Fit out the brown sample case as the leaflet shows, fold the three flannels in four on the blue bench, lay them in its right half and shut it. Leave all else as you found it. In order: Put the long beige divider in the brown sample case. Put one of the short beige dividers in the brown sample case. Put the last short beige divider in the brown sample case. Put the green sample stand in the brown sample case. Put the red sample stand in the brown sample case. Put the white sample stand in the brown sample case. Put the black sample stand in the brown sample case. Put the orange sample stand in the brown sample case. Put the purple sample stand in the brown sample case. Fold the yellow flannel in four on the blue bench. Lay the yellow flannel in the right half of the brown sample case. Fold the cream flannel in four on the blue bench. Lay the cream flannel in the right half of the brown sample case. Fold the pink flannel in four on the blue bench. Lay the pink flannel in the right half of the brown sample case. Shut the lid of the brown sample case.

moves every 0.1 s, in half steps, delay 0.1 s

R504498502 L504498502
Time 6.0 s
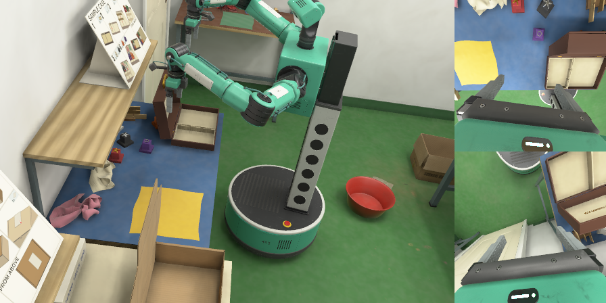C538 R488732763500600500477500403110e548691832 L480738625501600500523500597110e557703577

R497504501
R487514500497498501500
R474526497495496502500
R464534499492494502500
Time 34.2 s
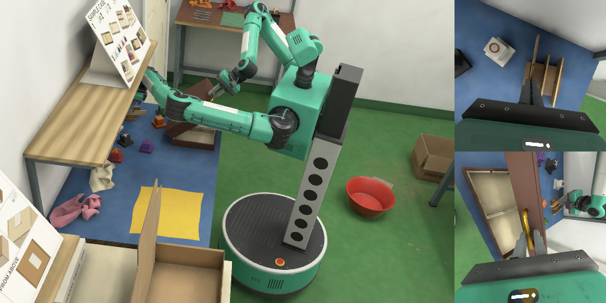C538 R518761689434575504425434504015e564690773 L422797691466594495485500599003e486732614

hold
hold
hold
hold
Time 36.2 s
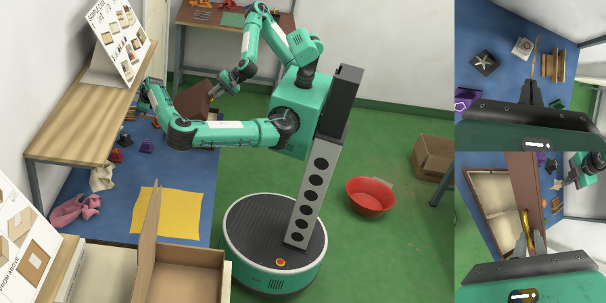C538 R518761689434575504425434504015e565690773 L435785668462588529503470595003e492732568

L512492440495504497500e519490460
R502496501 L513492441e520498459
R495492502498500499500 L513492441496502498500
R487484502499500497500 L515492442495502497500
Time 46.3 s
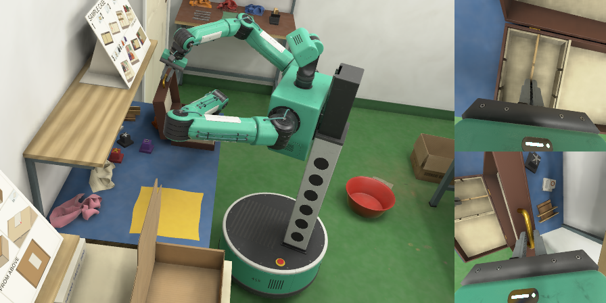C538 R463748692466594502406466505015e548700757 L505801664466594502505500600003e489731580

hold
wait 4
L502504501500500500518
L502502501
L502500501
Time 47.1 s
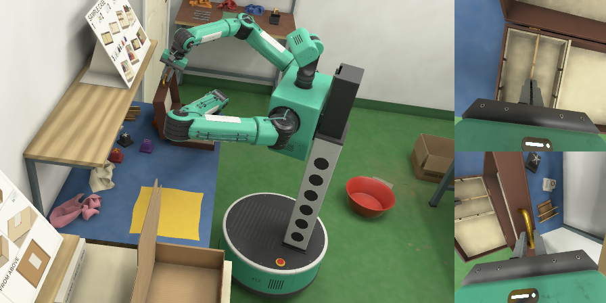C538 R463748692466594502406466505015e548700757 L505802664466594502505500600017e489731580

L503494499
hold
hold
hold
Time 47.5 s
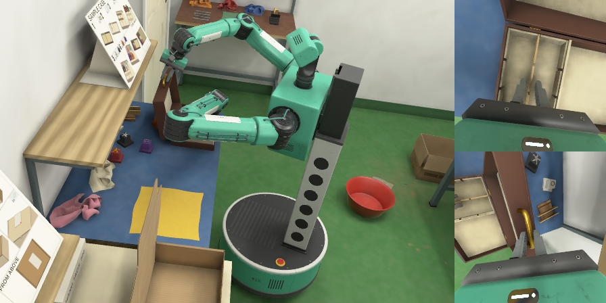C538 R463748692466594502406466505015e548700757 L506801664466594502505500600021e489731580

R502500501 L504484502
R502500501 L504466500500502500500
L505452498
L505448496498502499500
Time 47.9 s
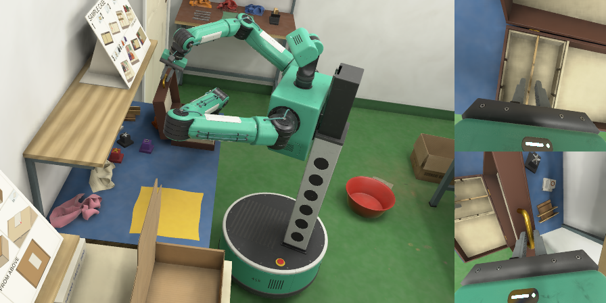C538 R463748692466594502406466505015e548700757 L506798664466594502505500600021e489729579

L503456486
L498466474497500496500
L495472454497500494500e521488441
L490476438497498494500e528492422
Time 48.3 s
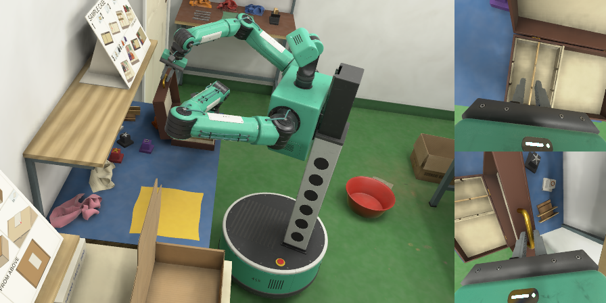C538 R463748692466594502406466505015e548701757 L506788660468595501506501600021e493724571

L486480424498498495500e539504407
L483482418498500495500e548508399
L485484417497500494500e551512405
L485486422497498494500
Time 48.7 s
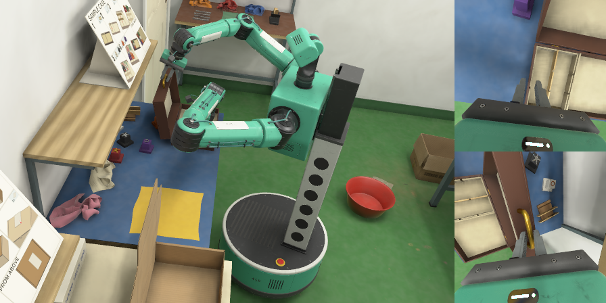C538 R463748692466594502406466505015e548700757 L502784643473596500506502600021e503725550

L482486431
R504498502 L476486439499500497500
R513496500501500503500 L463488446
R525492500500500504500 L448488454501500498500
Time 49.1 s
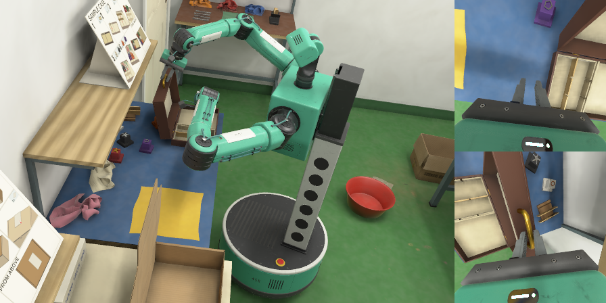C538 R463748692466594502406466505015e548700757 L498782630475597499505502600021e511728538

R538490500501500507500 L438490464503500499500
R548488499500500509500 L432490475504500502500
R558490497501500510500 L433494489505500503500
R565492497501500512500 L436496502509500505500e500500500
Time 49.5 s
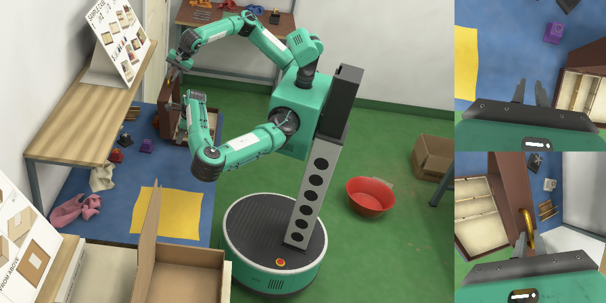C538 R470746692461592502408461505015e552697762 L485780621476597501506500600021e518731530

R567496498501500512500 L433498507510498507500
R567500498499500511500 L426498510511498508500
R565504497500500509500 L424500514512498507500
R565508497501500510500 L423502516512496507500
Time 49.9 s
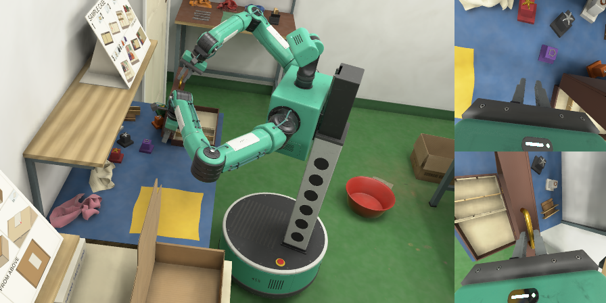C538 R484746691453588502412453505015e558693769 L470780622473596508505493600021e518732531

R566512495501500512500 L427502517513496509500
R565516497501500512500e524486515 L431502518513498509500e484500517
R563520497501500512500 L442502519511498506500
R561524496501500510500 L451502519507496504500
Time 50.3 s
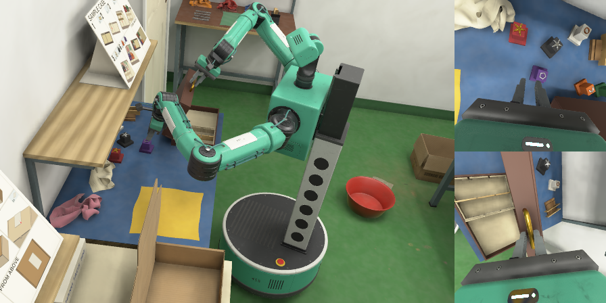C538 R499749690444583503417444505015e565689774 L452782625467593517503483599021e513733535

R558528497501500510500 L460506528503496504500
R556530496501500512500 L467506541499496502500
R553530499499500511500 L476508557497494501500
R546528500500500509500 L482510567496494500500
